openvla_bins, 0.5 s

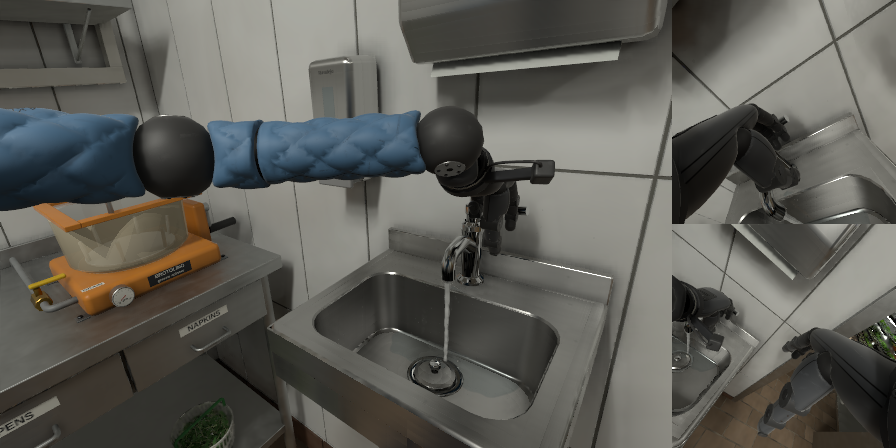R 282 -60 270, 8 93 35, 66 -31 68, 96, tips 17 -13 122, 29 106 124, 6 107 125, -18 107 121. L 242 13 534, 30 82 49, -51 57 -65, 40, tips 17 -17 123, 26 -76 125, 6 -72 124, -13 -40 66. Camera 1316, -8 -93 -35

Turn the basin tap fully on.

129 128 129 128 128 128 255 128 128 128 128 128 128 128 128 128 128 128 128 122 130 123 128 128 128 126 128 128 128 128 127 128 128 124 129 128 128 128
